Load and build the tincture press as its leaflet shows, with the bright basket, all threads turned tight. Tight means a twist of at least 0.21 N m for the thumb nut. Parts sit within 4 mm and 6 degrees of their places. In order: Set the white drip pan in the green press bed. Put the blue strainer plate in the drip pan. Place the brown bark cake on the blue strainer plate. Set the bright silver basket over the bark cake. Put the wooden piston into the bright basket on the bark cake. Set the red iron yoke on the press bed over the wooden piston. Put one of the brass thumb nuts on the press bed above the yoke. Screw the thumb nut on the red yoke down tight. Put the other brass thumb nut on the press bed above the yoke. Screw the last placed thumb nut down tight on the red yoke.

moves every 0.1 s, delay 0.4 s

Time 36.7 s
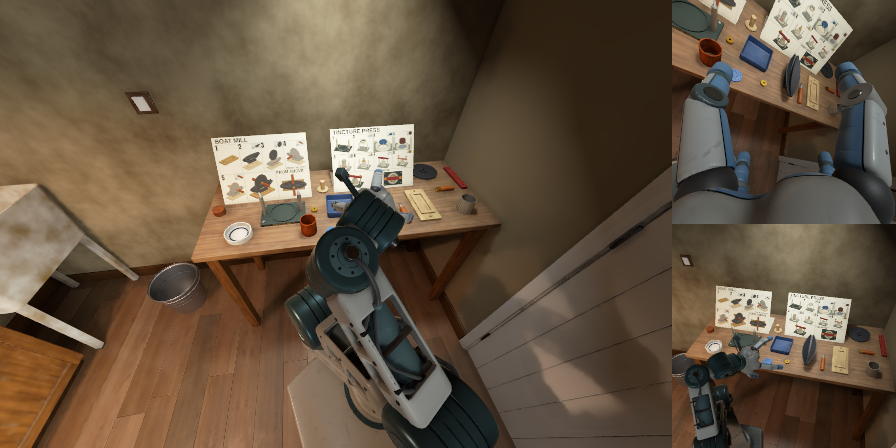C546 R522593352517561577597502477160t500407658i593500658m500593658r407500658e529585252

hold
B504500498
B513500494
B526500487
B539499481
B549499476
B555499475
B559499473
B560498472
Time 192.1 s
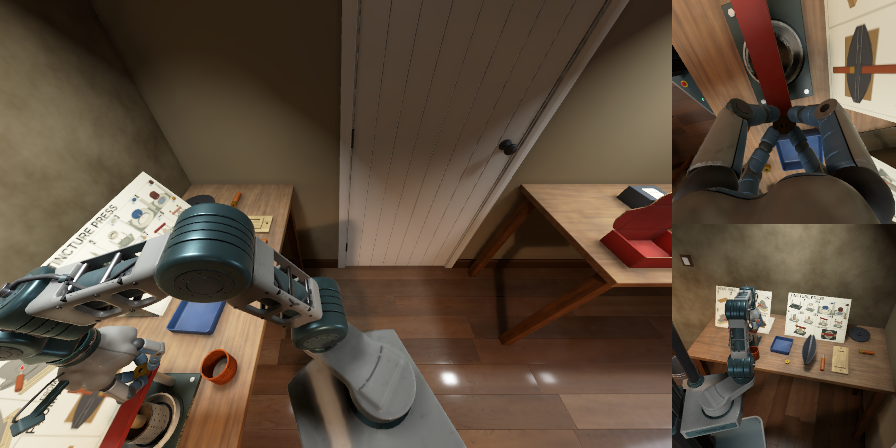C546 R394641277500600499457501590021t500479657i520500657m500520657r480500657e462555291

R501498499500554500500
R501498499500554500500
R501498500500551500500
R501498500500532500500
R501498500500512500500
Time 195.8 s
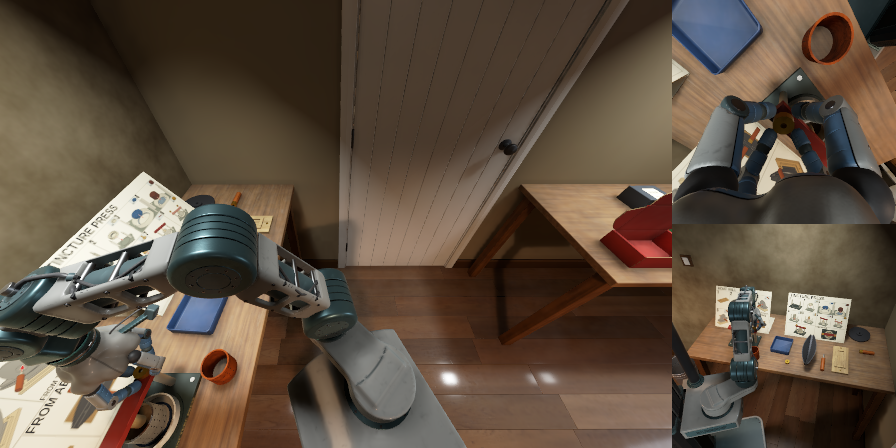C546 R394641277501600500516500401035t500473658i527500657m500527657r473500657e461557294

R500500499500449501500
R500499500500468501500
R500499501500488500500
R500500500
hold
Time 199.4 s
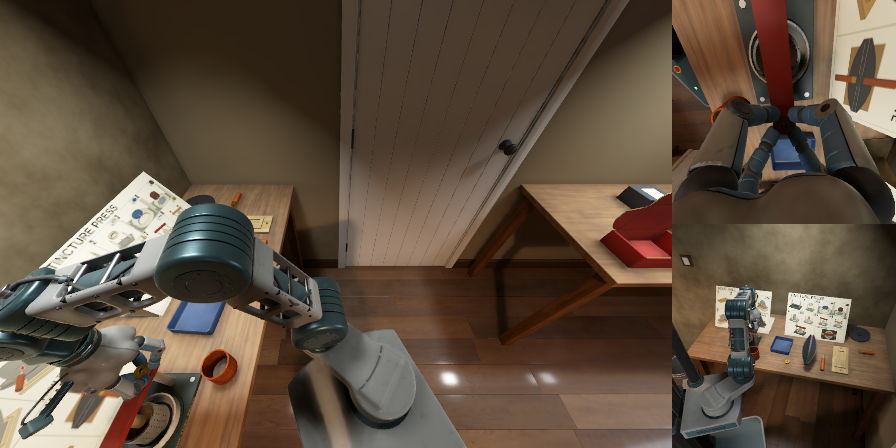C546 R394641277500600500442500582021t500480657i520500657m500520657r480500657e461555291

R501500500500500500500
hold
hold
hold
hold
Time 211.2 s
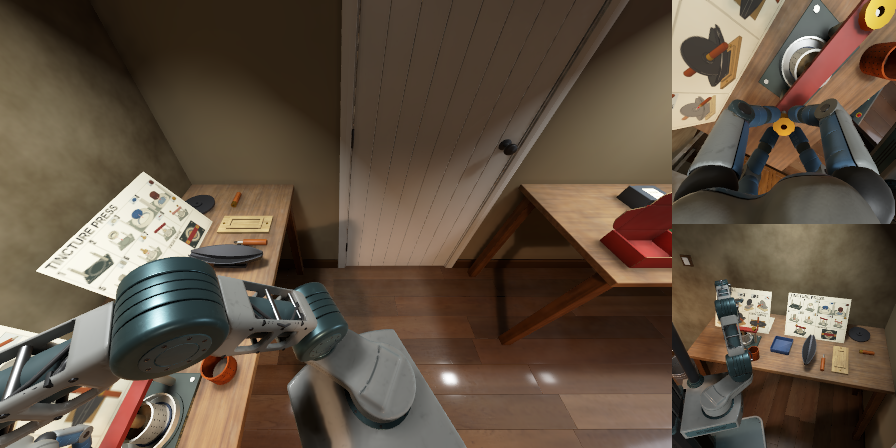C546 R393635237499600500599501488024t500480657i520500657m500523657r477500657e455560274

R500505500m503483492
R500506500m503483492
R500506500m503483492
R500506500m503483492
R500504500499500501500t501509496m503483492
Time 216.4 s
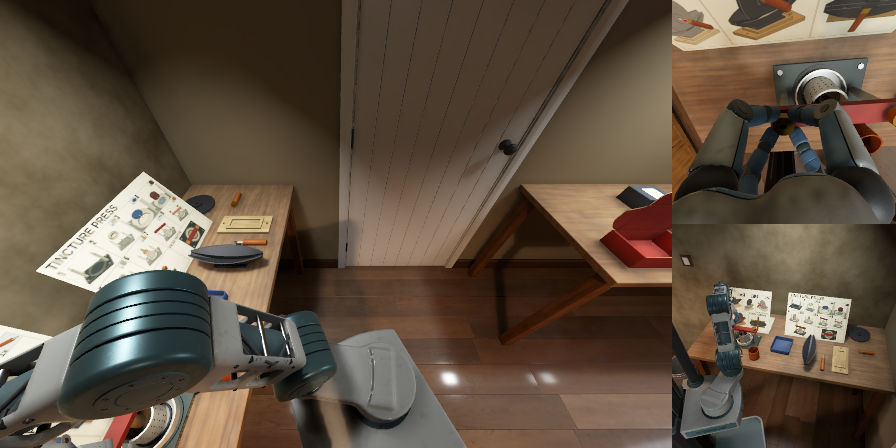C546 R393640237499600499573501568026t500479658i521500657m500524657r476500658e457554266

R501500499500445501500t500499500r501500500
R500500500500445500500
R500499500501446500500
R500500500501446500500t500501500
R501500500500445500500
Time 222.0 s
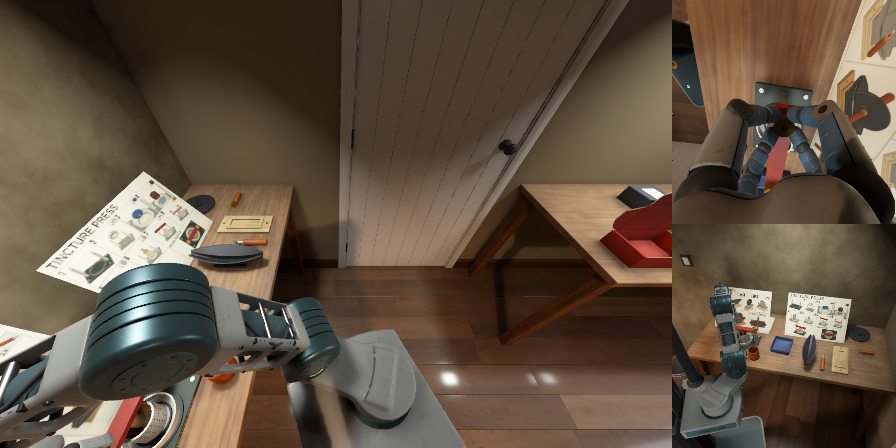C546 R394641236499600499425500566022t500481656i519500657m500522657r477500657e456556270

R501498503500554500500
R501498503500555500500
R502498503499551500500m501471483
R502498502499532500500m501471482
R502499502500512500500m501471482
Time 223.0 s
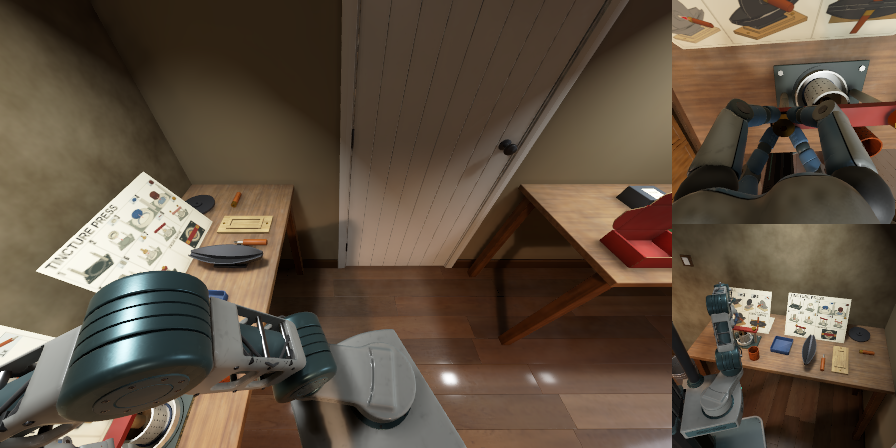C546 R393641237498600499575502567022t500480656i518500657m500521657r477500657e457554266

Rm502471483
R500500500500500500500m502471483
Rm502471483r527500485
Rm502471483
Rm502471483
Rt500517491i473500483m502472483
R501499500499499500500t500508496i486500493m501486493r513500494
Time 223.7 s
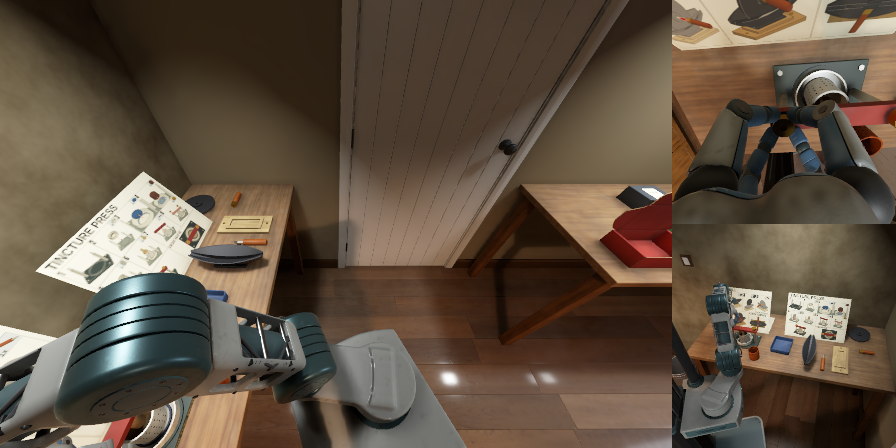C546 R393641237499600500575501566022t500480656i519500657m500521657r477500657e457554265

R502499501499498500500t500499500i501500500m500501500r499500500
R502498501500484500500t500498500i502500500m500502500r498500500
R502499501500463500500t500496500i504500500m500504500r496500500
R501499501500450500500m500504500r496500500
R500499500500446501500m500502500r499500500
R500500500500446501500
R500500500501446500500
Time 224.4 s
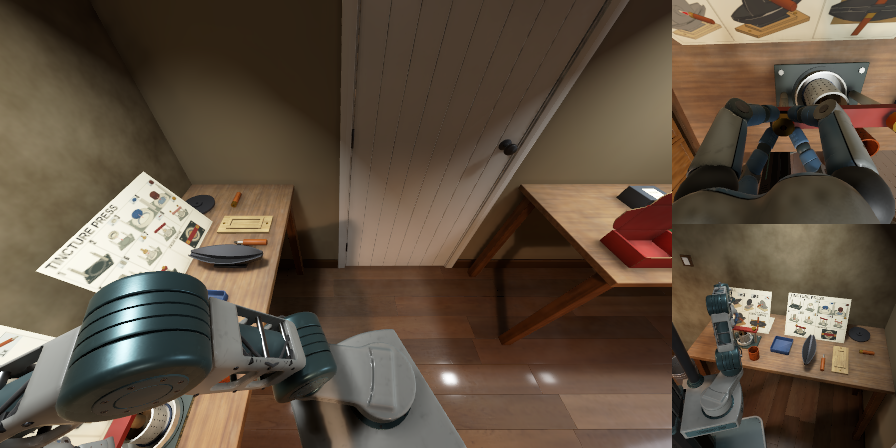C546 R393641237499600499568501573026t500478657i521500658m500523657r476500657e457554266

R500500500501446500500t500499500i503500500
R500500500500446500500i504500500m500501500r499500500
R501499500500446500500t500498500
R501499501500446501500
R501500500500445501500t500499501
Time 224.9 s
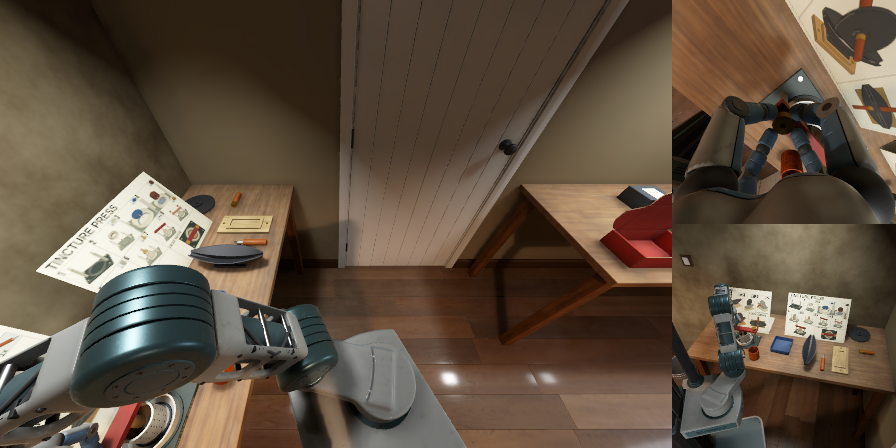C546 R394640237499600499479500598032t500475657i523500657m500526657r474500657e456555268

R500500500501445500500
R500500500501446500500
R500500500500446501500
R500500500500446501500
R500499500501446501500
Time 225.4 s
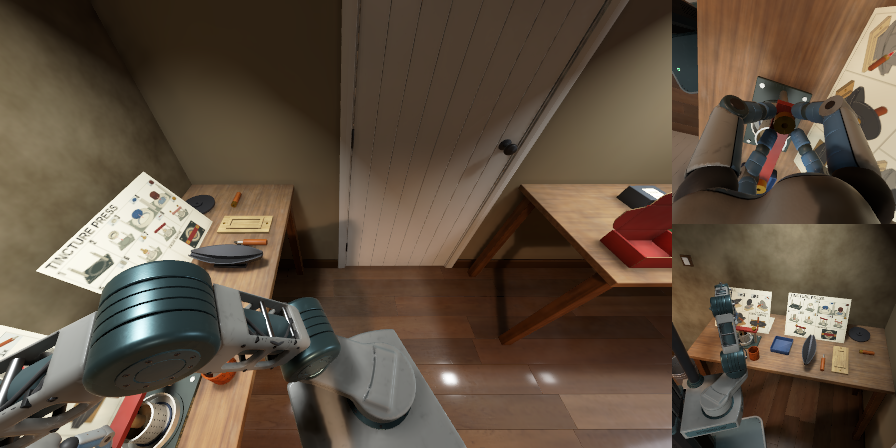C546 R394640237499600499406499535035t500473657i527500658m500527657r473500657e456556270

R500500499501446500500
R500500500501446500500
R500500501501445501500
R501500500501445501500
R500499500500446500500
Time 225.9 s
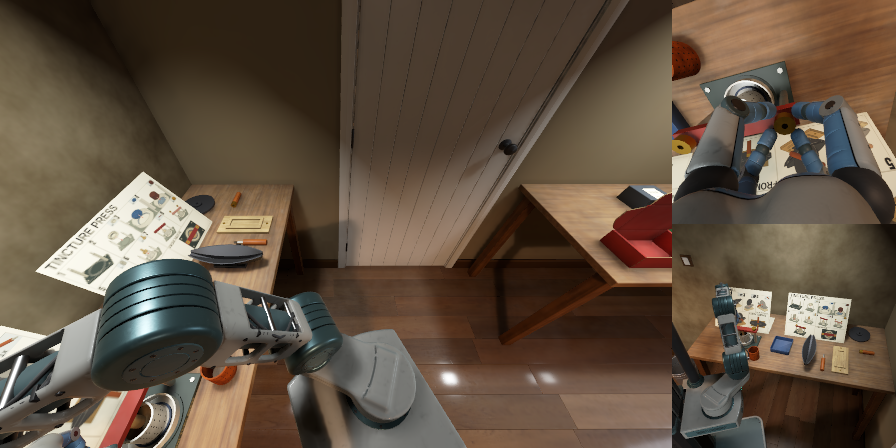C546 R394640237499600499420498440035t500473658i527500658m500527657r473500657e456557272

R500499500500446500500
R500500501501446501500
R501500500501446501500
R500500499501446501500
R499500500500446500500
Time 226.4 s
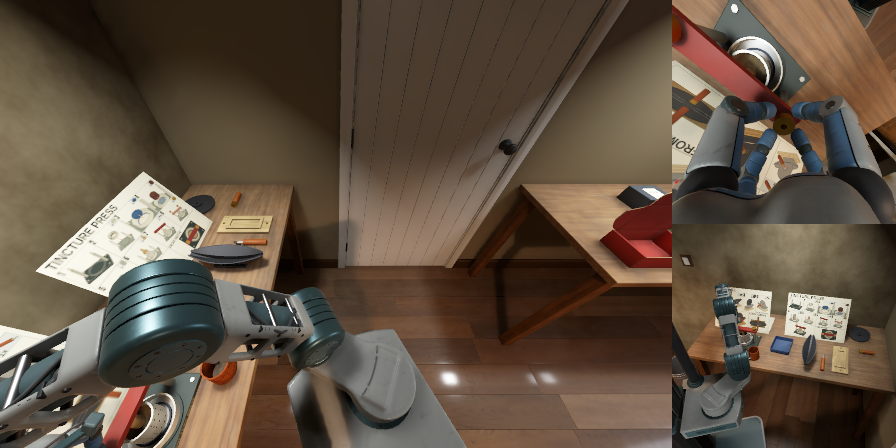C546 R394640237499600499508499400035t500473658i527500658m500527657r473500657e455558273

R500499500500445500500
R501499501500446501500
R501500501501460501500
R500500500501481500500
R500500499500495500500
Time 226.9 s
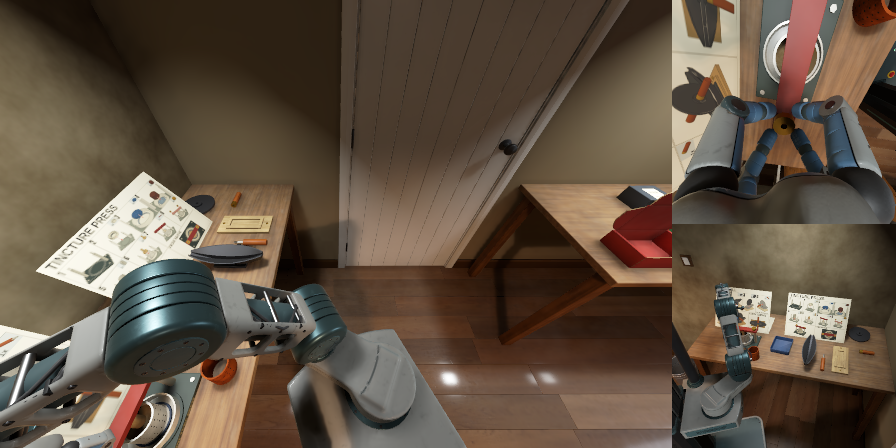C546 R394640237499600499588500453035t500473658i527500658m500527657r473500657e455560273

R500500500
Rt500502500i499500500
R500500500500501500500t500506500i495500500m500496501r504500501
R500500500500502500500
R500500500500503500500t500506500i495500500m500495500r504500500
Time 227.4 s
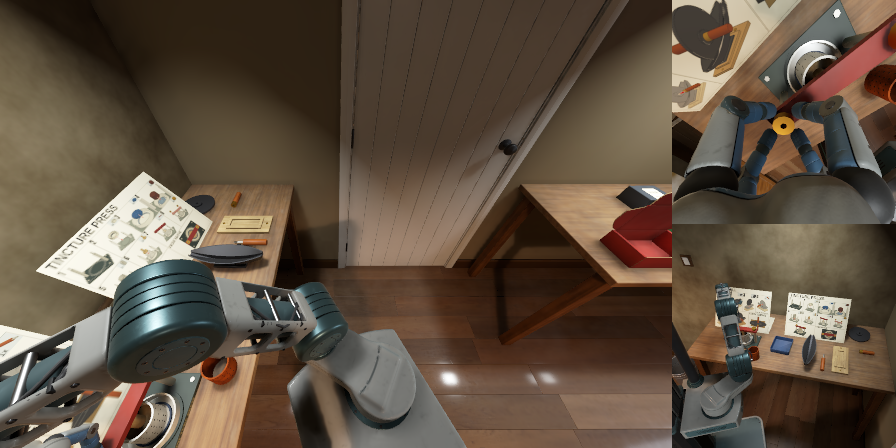C546 R394640237499600499600501508035t500473658i527500658m500527657r473500657e455560274

R500500500500503500500t500501500i495500500m500494500r506500500
R501500500500516500500i495500500m500494500r506500500
R501500501500536500500t500503499i498500499m500497499r502500499
R500500501499550499500t500512495i487500493m500487493r513500493
R500500500499554499500t500519490i476500486m500476486r524500486
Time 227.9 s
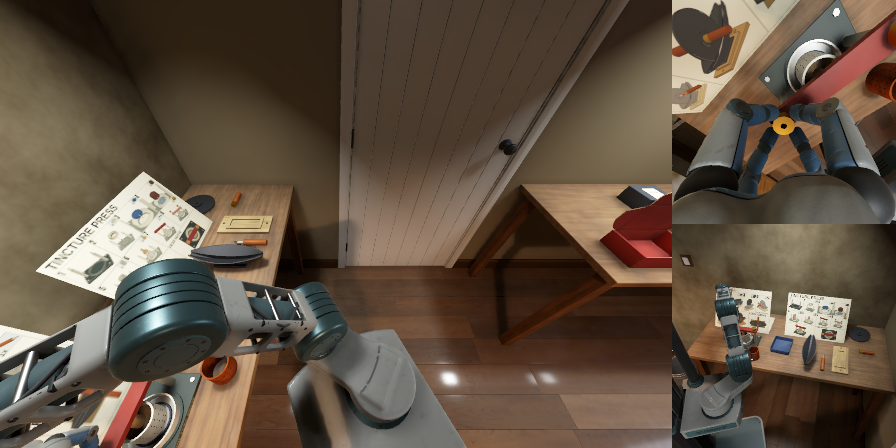C546 R394640237499600499600501506026t500478658i523500658m500523658r476500658e455560274

R500500500500555499500t500522488i471500482m500470481r529500482
R500499500500554500500i472500483
R500499500499554500500t500520489m500471482
R500499500499555500500
R500499500499555499500
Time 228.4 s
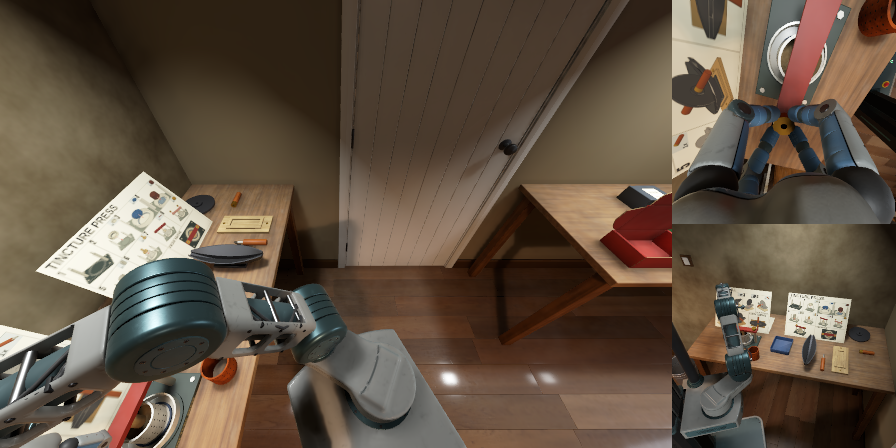C546 R394640237499600499583500444022t500480657i520500657m500521658r479500657e455559273

R500499500499554499500
R500499500500554499500
R500499500500554500500
R500499501499554500500
R500499501499554500500
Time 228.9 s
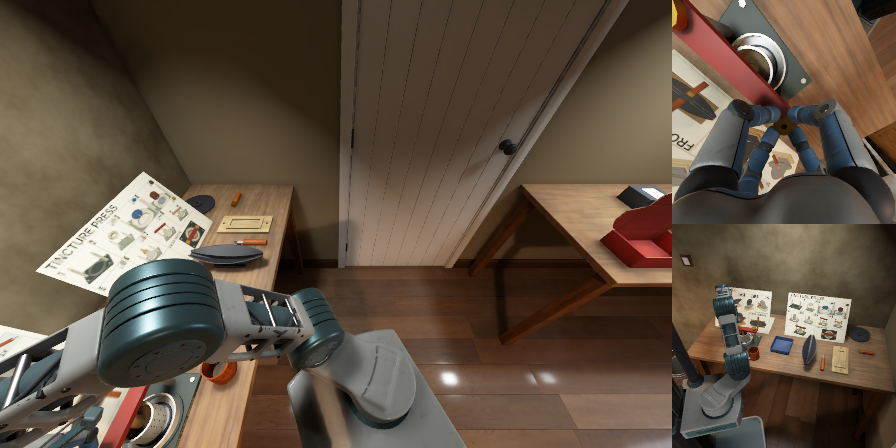C546 R394640237499600499497499400021t500480657i520500657m500521657r479500657e455558272

R499499501499555499500e499500500
R499498501499555499500
R500498501499554500500
R500499501500554500500
R500498501500554500500
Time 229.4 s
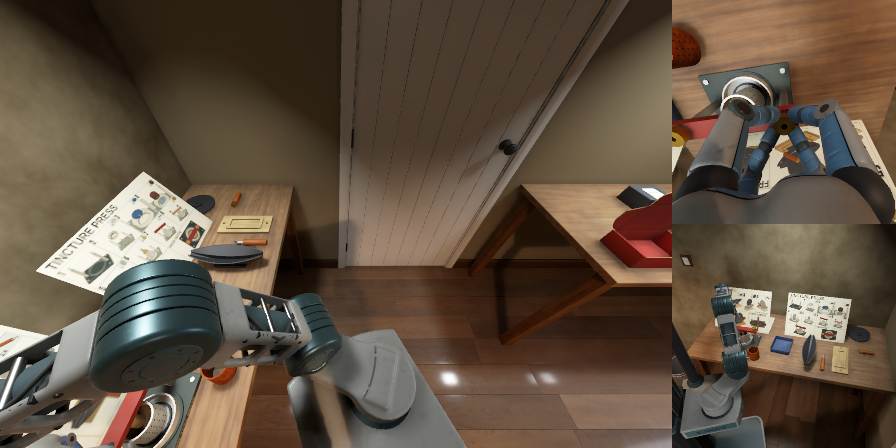C546 R394640237499600499415498448021t500481657i520500657m500521658r479500657e456557271

R500498501499555500500
R500498501499555500500
R500498502499554499500
R500498502499554499500
R500498501500555500500
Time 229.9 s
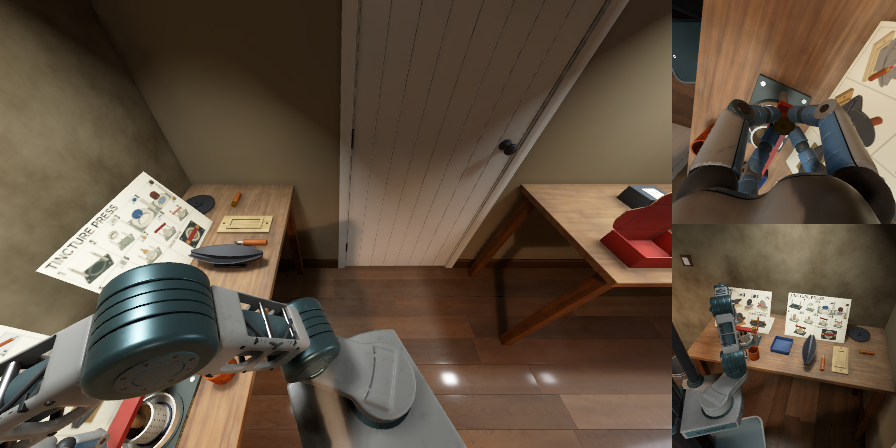C546 R394640237499600500410499544021t500480657i520500657m500521657r479500657e456556270

R501498501500555500500
R501498501499554500500
R501498501499554500500
R501498501500554500500
R501498501500540499500
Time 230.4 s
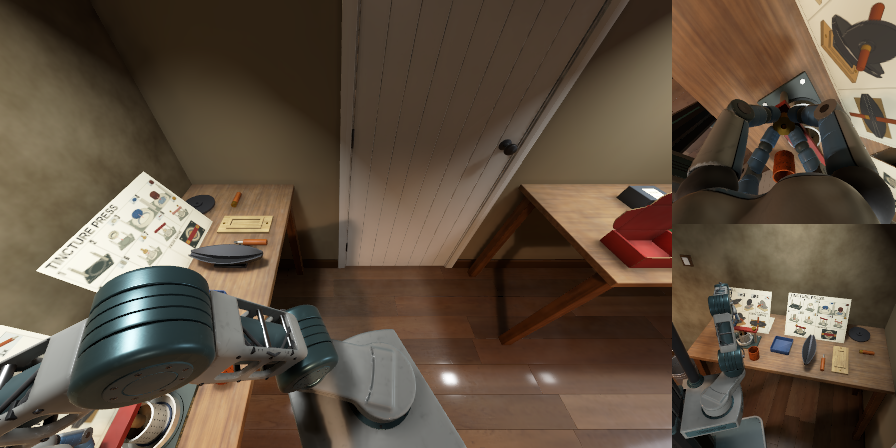C546 R394641236499600499489501599021t500480657i520500657m500521657r479500657e456555268

R501498501500519500500
hold
hold
R501498501500498500500t500514493i480500489m500479488r520500489
R501498501500494500500t500504498i494500497m500494497r506500497
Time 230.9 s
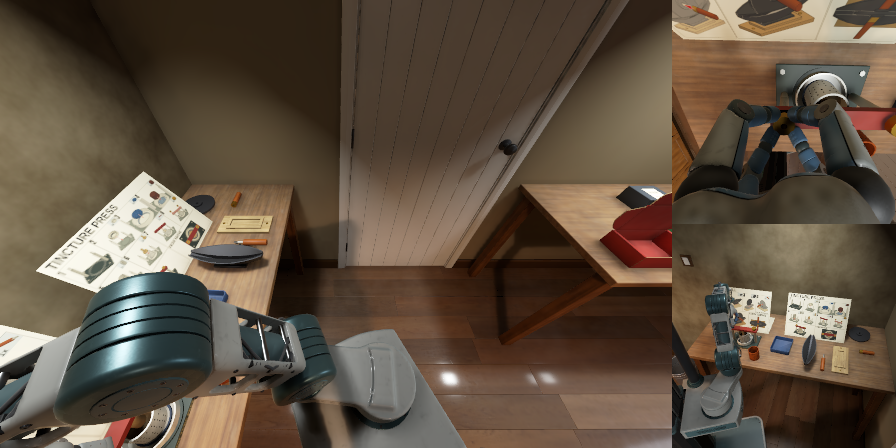C546 R394641237499600499573501569021t500480657i520500657m500521657r479500657e457554266

R501498501500476500500t500499500i501500500m500501500r499500500
R501498501500456500500t500497500i503500500m500503500r497500500
R501499501501447500500t500495500i505500500m500505500r495500500
R501500500501445501500t500495500i506500500m500505500r494500500
R501500500500445501500t500495499i504500500
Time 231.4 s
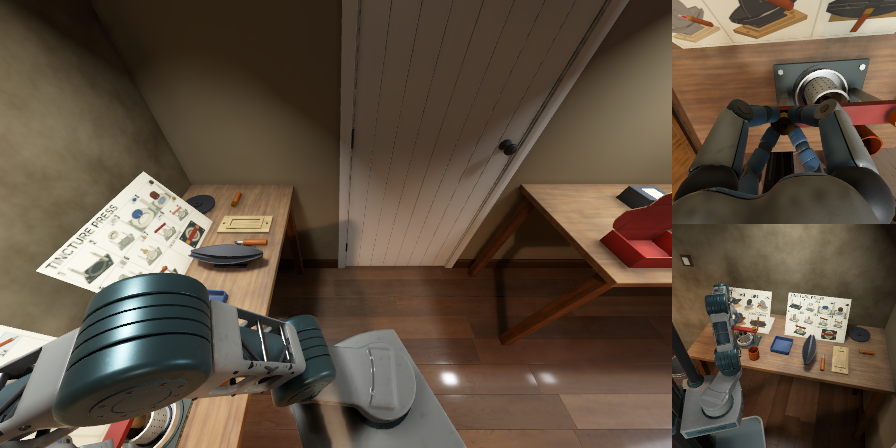C546 R394640237499600499574502568023t500480657i520500657m500521657r479500657e458554265

R500500500500445500500t500498500r499500500
R500500500501445500500
R500500500501446501500t500501500
R501500500500446501500
R501500500500446500500
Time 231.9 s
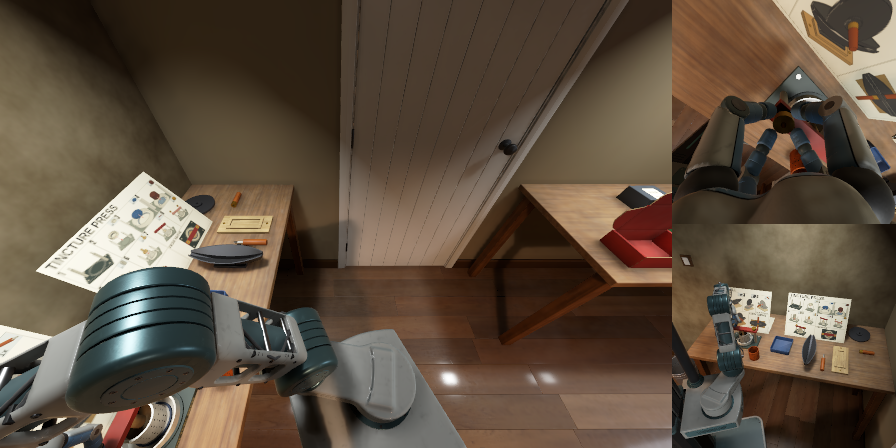C546 R394640237499600499492501600035t500472657i527500657m500527658r472500657e457554268

R500500500501445500500
R500500500501445500500
R500500501500446500500
R500500500500446500500
R500500500501446501500
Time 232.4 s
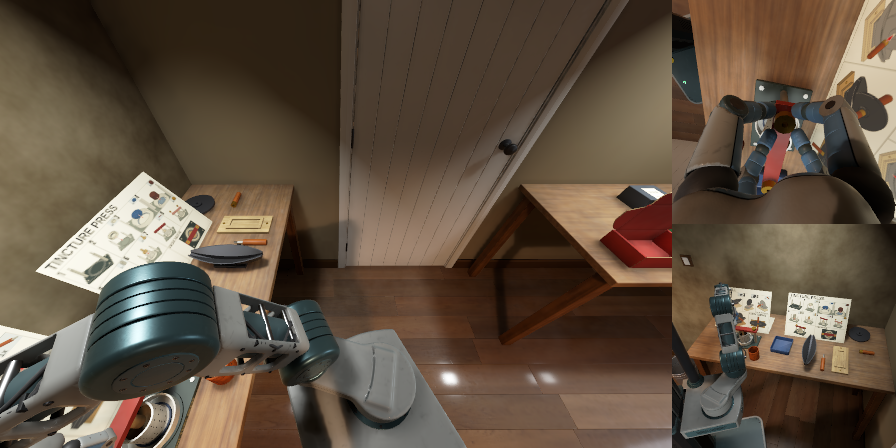C546 R394640237499600499412499547036t500472657i527500657m500527658r472500657e456555270

R500500499501445501500
R500499500500446501500
R500500500500446500500
R500500500501446500500
R500500500501445501500
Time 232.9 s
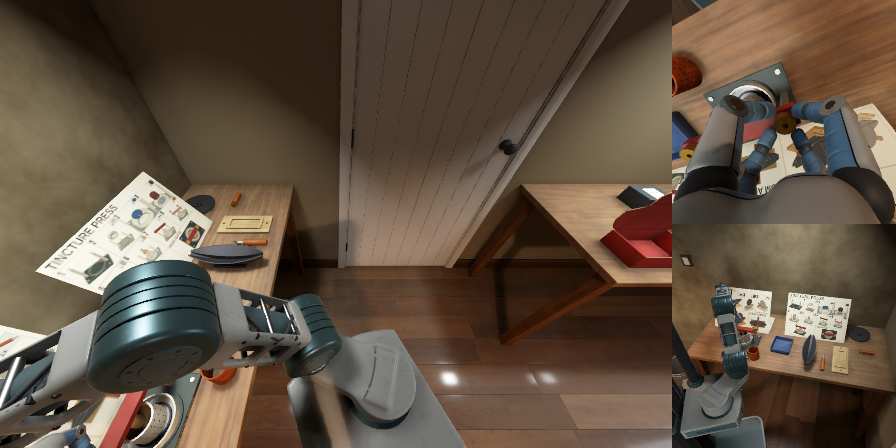C546 R394640237499600499413499450036t500472657i527500657m500527658r472500657e456557271

R501500501501445501500
R501500501500446501500
R500500500500446500500
R500500500501446500500
R500500499501445501500
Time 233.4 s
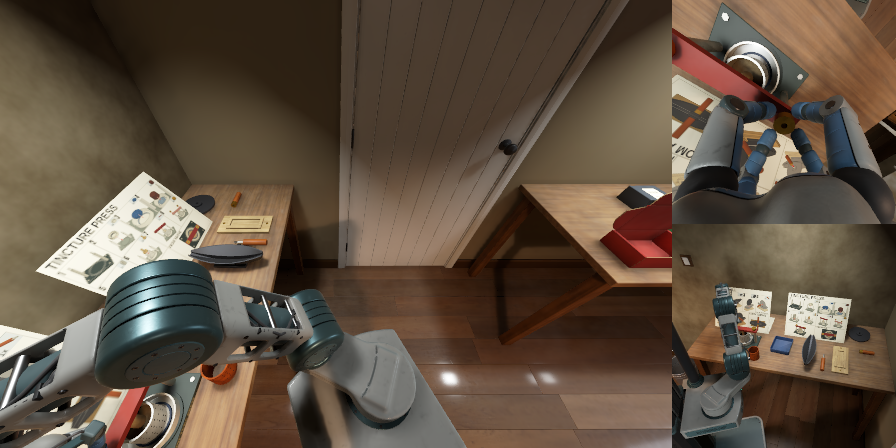C546 R394640237499600499496499400036t500472657i527500657m500527658r472500657e455558272

R500500500500445501500
R500500501500446501500
R500500500501450501500
R500499500501468501500
R501499500500488500500
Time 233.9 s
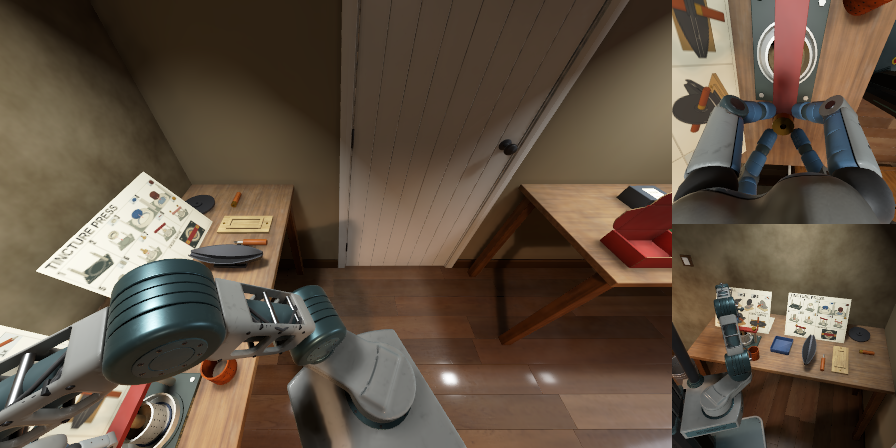C546 R394641237499600499582500443036t500472657i527500657m500527658r472500657e455559273

R500500500
R500500500
Rt500505500i496500500m500495500r504500500
R501500500500501500500
R500500500500502500500t500505500i496500500m500495500r505500500
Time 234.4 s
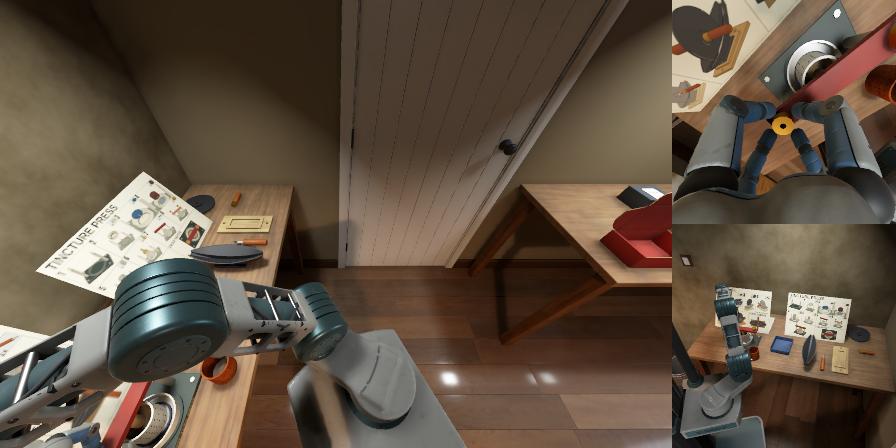C546 R394640237499600499600501508036t500472657i527500657m500527658r472500657e455560274

R500500500500503500500t500505500i495500500m500494500r505500500
R500500500500506500500t500499500m500495500r505500500
R501500500500524500500i495500500m500499500r499500500
R500500500500543499500t500508496i490500495m500489494r511500495
R500500500499552499500t500517493i480500489m500478488r522500489
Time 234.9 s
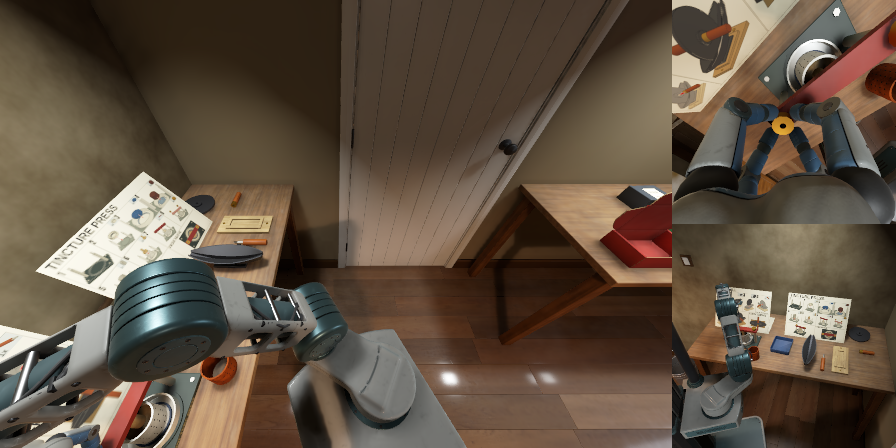C546 R394640237499600499600501506027t500477658i524500657m500523658r476500657e455560274

R500500500499554500500t500521489i471500482m500470481r530500482
R500499500500554500500e501500500
R500499501500554499500t500519490i473500483
R500499501499555499500
R500499501499555500500
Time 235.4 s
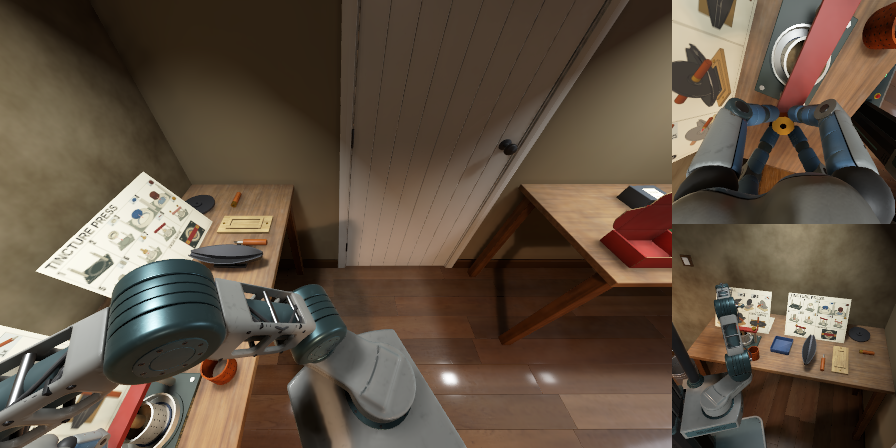C546 R394641237499600499589500454023t500479657i520500657m500520658r478500657e455559273

R500499501500554500500
R500499501500554499500
R500499501499555499500
R500499501499555500500
R500499501499554500500
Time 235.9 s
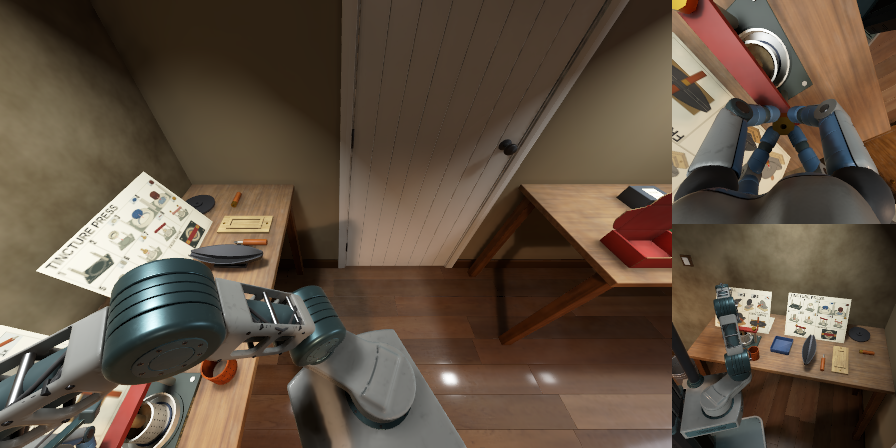C546 R394641237499600499510499400022t500479656i520500657m500520657r479500657e455559273

R500499502499554499500
R500499502499555499500
R501499502500555499500
R501499502500554499500
R501499502499554500500
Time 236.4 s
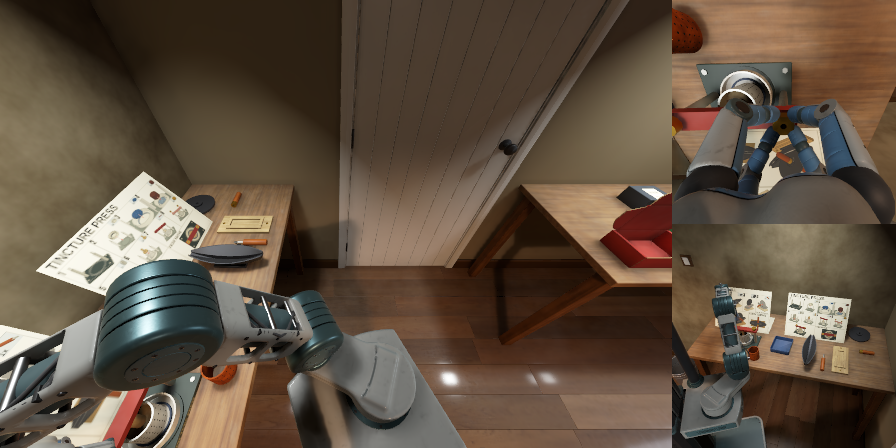C546 R394641237499600499422498438022t500479656i520500657m500520657r479500657e456557272

R501499502499555500500i473501483r528501483
R501498502499555499500i473501483r528501483
R501498501500554499500i473501483r528501484
R501499501500554500500i473501483r528501483
R502499501499554500500i473502483r528502483
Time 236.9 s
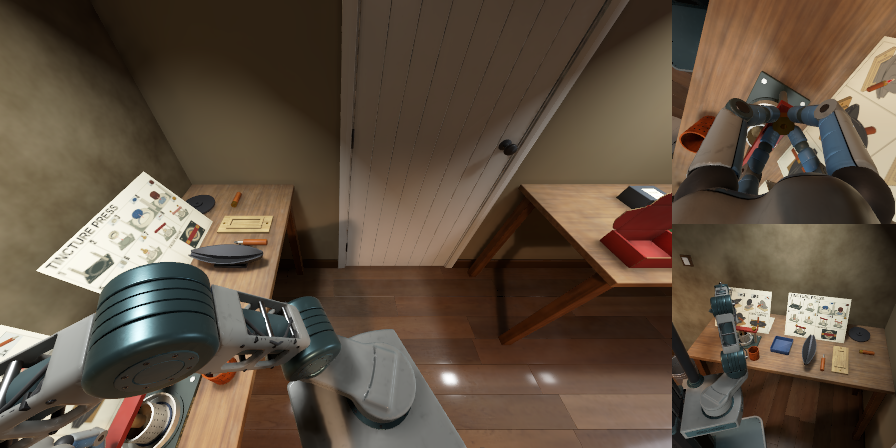C546 R394641237499600499405499532022t500479656i520500657m500520657r479500657e456556270

R502498501499554500500i473502483r528502483
R501498501499555499500i473502483r528502483
R501499501499555499500i473502483m501472483r528502483
R501498501500554500500i473502483m501472483r528502483e502499499
R501498501500550500500i473502483m501472483r528502483
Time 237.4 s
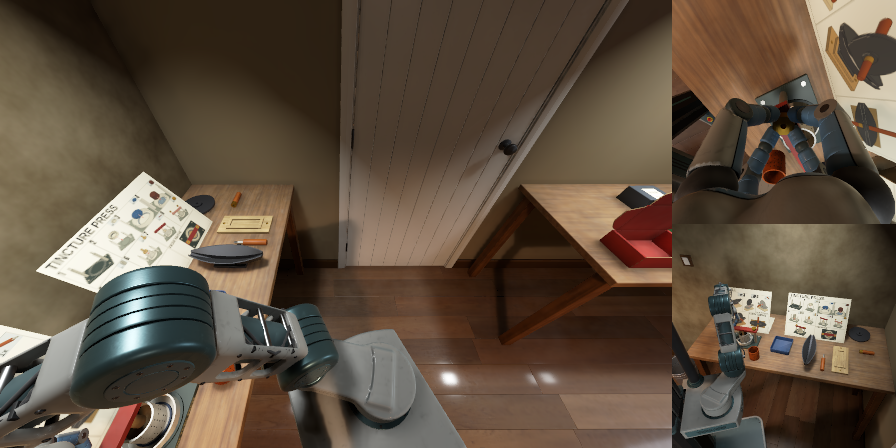C546 R394641237499600499476501597022t500479657i520500657m500520657r479500657e456555268

R501498501499532500500i473502483m501472483r528502483
R501498500499513500500i473502483m501472483r528502483
Ri473502483m501472483r528502483
Ri473502483m501472483r528502483
Rt500515493i479502488m501478488r522502488
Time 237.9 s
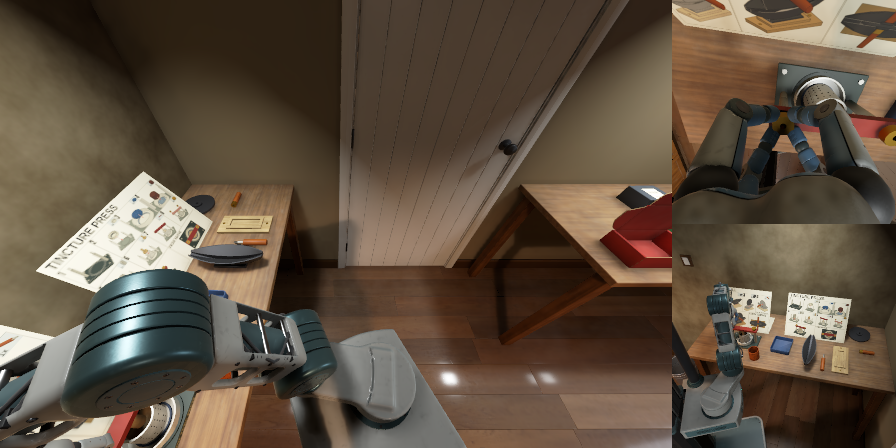C546 R394641237499600499567501574022t500479657i520500657m500520657r479500657e457554267

R501498500500498500500t500505498i493501497m500492497r508501497
R501498500500494500500t500499500i501500500m500501500r499500500
R501499500500476501500t500497500i503500500m500503500r497500500
R501499500500457501500t500496499i504500499m500504499r496500499
R501500500500448501500
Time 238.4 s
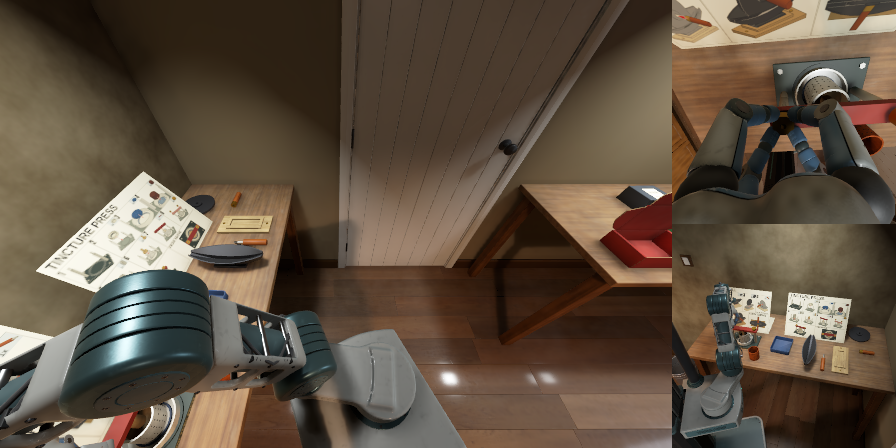C546 R394641237499600499575501566022t500479657i520500657m500520657r479500657e457554266

R500500500501446500500t500498500m500502500r498500500
R500500500501445500500t500500501
R500500500500445501500i501500500m500502500
R500500501500446501500t500499500m500502500r499500500
R500500501500446500500t500499500i502500501m500502500
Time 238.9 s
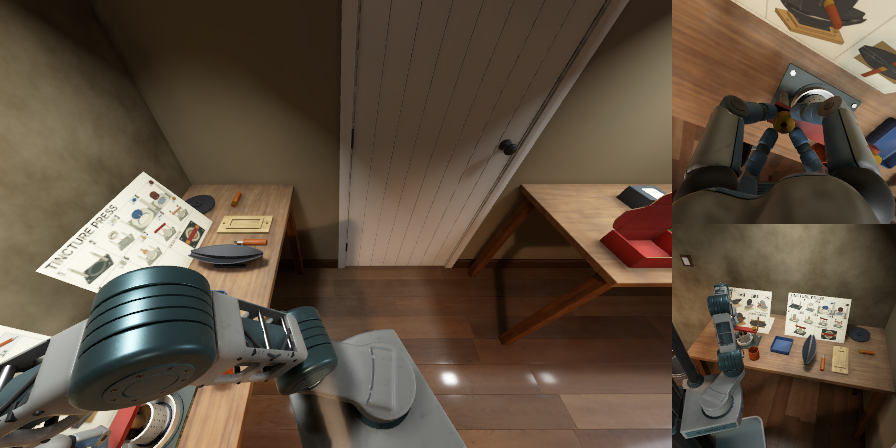C546 R394641237499600499521501598031t500474656i525500657m500524657r474500657e457554268

R500500500501446500500
R500500500501445501500
R501500500500445501500
R500500500500446500500
R500500500501446500500
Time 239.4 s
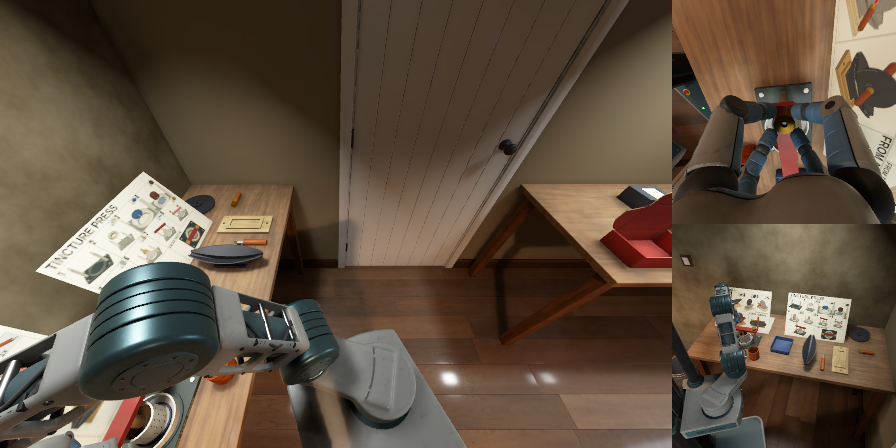C546 R394641237499600499429500570034t500473657i526500657m500527657r473500657e456556270

R501500500501445500500
R500500500501446501500
R500500500500446501500
R500500500500446500500
R500499500501445500500
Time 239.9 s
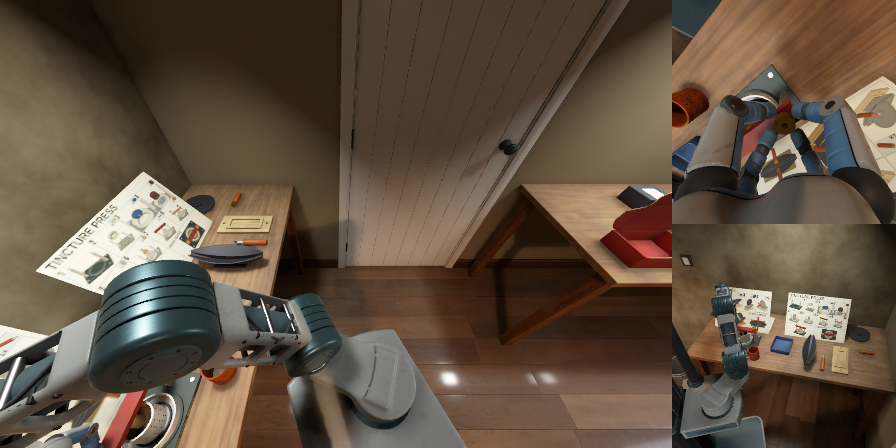C546 R394641237499600499403499478035t500473657i527500657m500527657r473500657e456557271

R500500500501445501500
R501500500501446501500
R500499500500446501500
R500500500500446500500
R500500500501445500500
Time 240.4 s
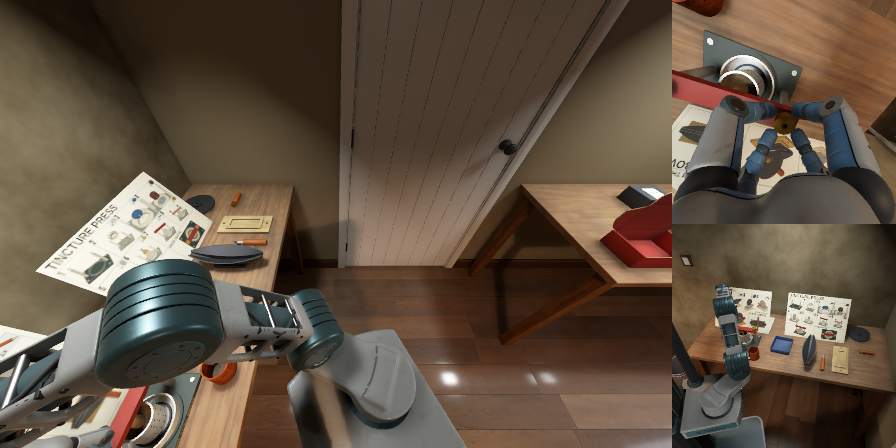C546 R394641237499600499467499406035t500473657i527500657m500527657r473500657e455558272

R500500500501445501500
R500499500500446501500
R501500500500446501500
R500500501501446501500
R500500500501449501500
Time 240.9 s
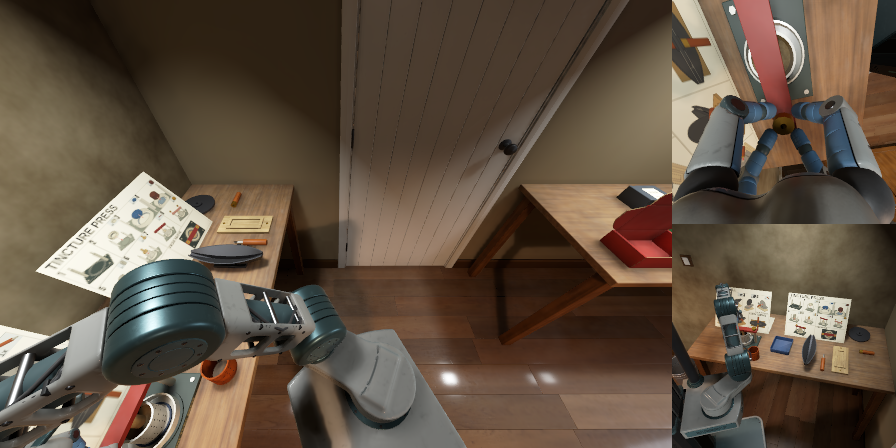C546 R394641237499600499562500421035t500473657i527500657m500527657r473500657e455559273

R500500500500468500500
R501500500500488500500
hold
hold
R500500500500502500500t500504500i495500500m500496500r504500500
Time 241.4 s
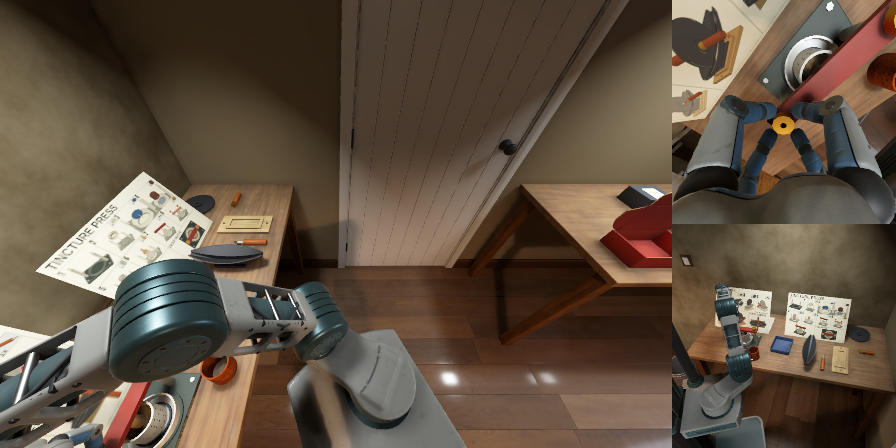C546 R394641237499600499600501504035t500473657i527500657m500527657r473500657e455560274

R500500501500503500500
R500500500500503500500t500504500i495500500m500496500
R500500500500506500500t500505500i495500500m500496500r504500500
R500500500500522500500t500499500i495500500m500496500
R500500500500540499500t500499500i501500500m500496501r499500501
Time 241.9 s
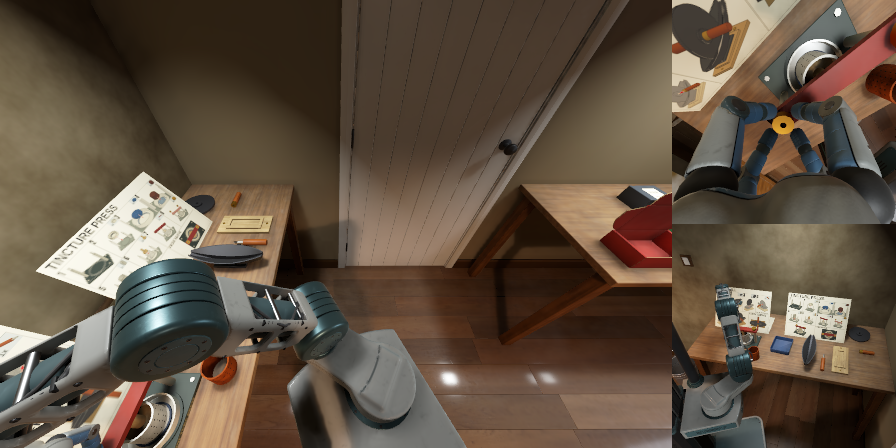C546 R394641237499600499600501507031t500475657i525500657m500525657r475500657e455560274

R500500500499550499500t500505498i493500497m500495498r506500498
R500500500499552500500t500514494i482500490m500484491r517500491
R500500500499551500500t500520490i472500483m500474483r527500484
R500500500500551499500t500520490i471500483m500472483r529500483
R500499500500551499500t500519490
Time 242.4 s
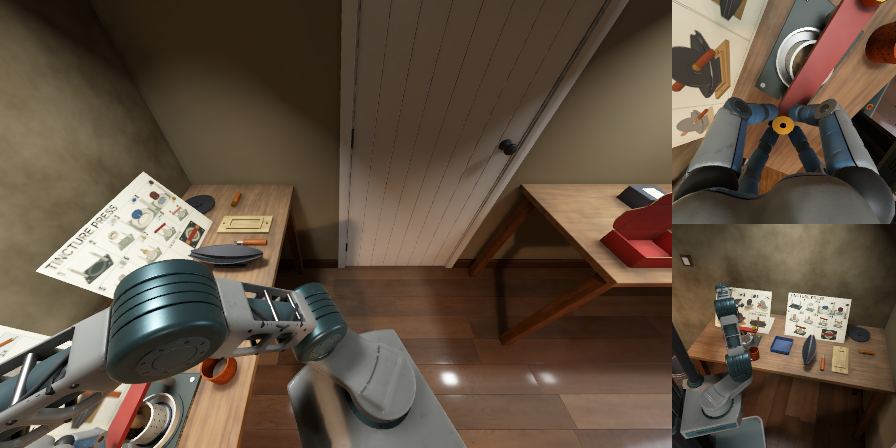C546 R394641237499600499594500466026t500476658i522500658m500521658r477500658e455560273

R500499500499552500500
R500499501499552500500
R500499501499551499500
R500499501500551499500
R500499501500552500500
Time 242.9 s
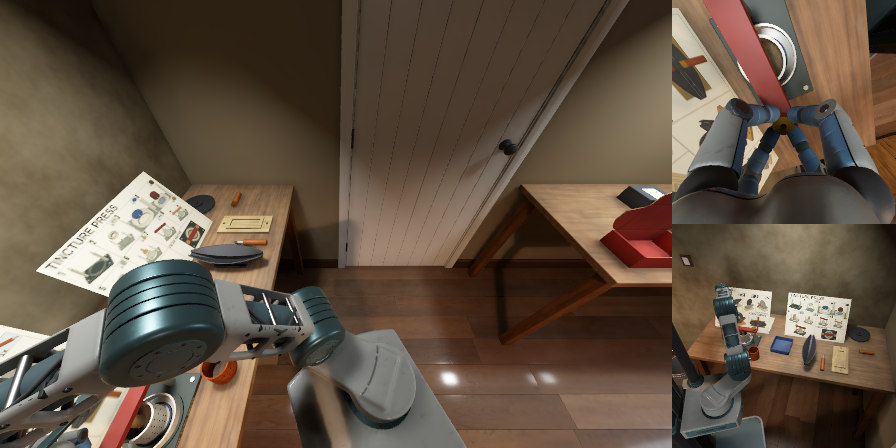C546 R394641237499600499528500404022t500479657i520500657m500520657r479500657e455559273

R500499501499552500500
R500499501499551499500
R501499501499551499500e500500501
R501499501500552500500
R501499501500552500500
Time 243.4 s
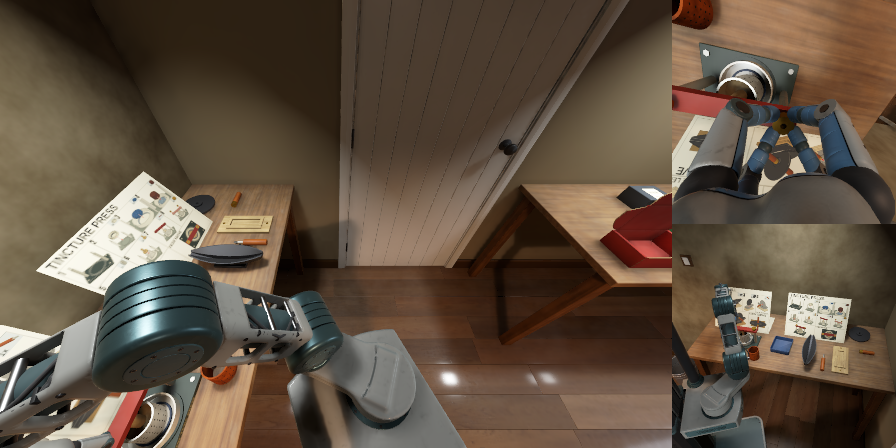C546 R394641237499600499438499422022t500479657i519500657m500520657r479500657e455557272

R501499501499551499500
R501499501499551500500i472501483r527501484
R501499501499550500500
R501498501499543499500i472501483r527501484
R501498501500536499500i472501483r527501484
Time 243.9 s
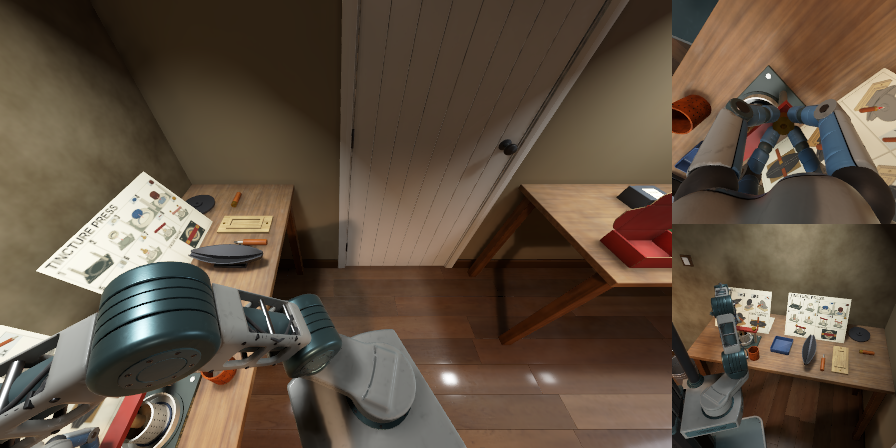C546 R394641237499600499400499505022t500479657i520500657m500520657r479500657e456557271

R502498501500532500500i472501483r527501484
R502498501500531500500i472502483r527502484
R502498501499530500500i472502483r527502484
R502498501500530500500i471502482r527502484
R502498501500531500500i471502482r527502484
